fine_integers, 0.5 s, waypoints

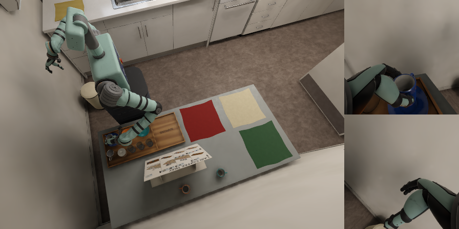R 397 -294 1113, 0 1 -100, 100 0 0, 72, tips 13 -3 105, 18 81 105, 3 82 106. L 172 312 924, 18 -58 -79, -98 -19 -7, 49, tips 13 -13 104, 18 -77 107, 3 -72 105. Base. Camera -167 765 2066, -13 -38 -92, -93 35 -2
39745,-29359,111260,-22207,-22173,-85,7191,1293,-308,10467,1794,8127,10534,334,8158,10564,17166,31154,92358,20528,-17275,7626,4862,1317,-1327,10447,1765,-7704,10662,349,-7194,10519,0,0,0

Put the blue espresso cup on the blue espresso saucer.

39734,-29365,111262,-22207,-22174,-86,7206,1299,-301,10469,1790,8143,10531,338,8174,10564,17255,31244,91138,20607,-17394,7568,3358,1359,-2737,10235,1761,-7523,10686,397,-6091,10320,7,3,-4
